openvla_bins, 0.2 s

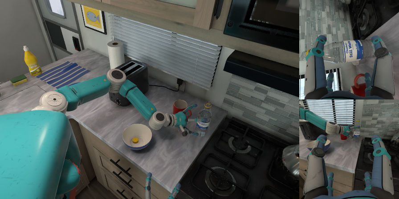R 45 322 690, 37 -51 77, 62 75 20, 126, tips 0 -73 123, 73 0 123, 0 73 123, -73 0 123. L 235 104 984, 93 2 37, 2 99 -11, 126, tips 0 72 123, 74 0 123, 0 -73 123, -73 0 123. Camera 819, 1 -76 -65

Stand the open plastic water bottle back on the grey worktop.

128 128 128 128 128 128 255 128 128 128 128 128 128 128 128 128 128 128 128 101 118 110 128 128 128 255 128 129 128 128 128 128 128 128 128 128 128 128
